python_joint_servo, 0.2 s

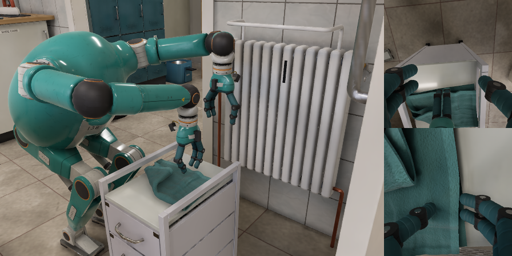R joints 132 48 -90 99 92 -78 -1, 547 -33 537, 0 -1 -100, 17 98 -1, 30, tips 0 -24 146, 12 23 146, -12 23 146. L joints 133 58 -71 92 -83 98 47, 594 104 671, 0 0 -100, 95 -30 0, 79, tips 0 49 145, 12 -47 147, -12 -47 147. Torso joints 123. Camera 1043 -821 1076, -48 78 -40, 86 51 -2
right.servo_j([2.301, 0.843, -1.566, 1.720, 1.612, -1.366, -0.021])
right.gripper.move(0.030)
right.move_thumb(0.000, -0.024, 0.146)
right.move_index(0.012, 0.023, 0.146)
right.move_middle(-0.012, 0.023, 0.146)
left.servo_j([2.322, 1.013, -1.244, 1.614, -1.441, 1.708, 0.829])
left.gripper.move(0.079)
left.move_thumb(0.000, 0.049, 0.145)
left.move_index(0.012, -0.047, 0.147)
left.move_middle(-0.012, -0.047, 0.147)
torso.move(0.123)

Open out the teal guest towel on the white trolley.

right.servo_j([2.270, 0.833, -1.576, 1.711, 1.581, -1.343, -0.019])
right.move_index(0.012, 0.023, 0.147)
right.move_middle(-0.012, 0.023, 0.147)
left.move_index(0.012, -0.048, 0.147)
left.move_middle(-0.012, -0.048, 0.147)
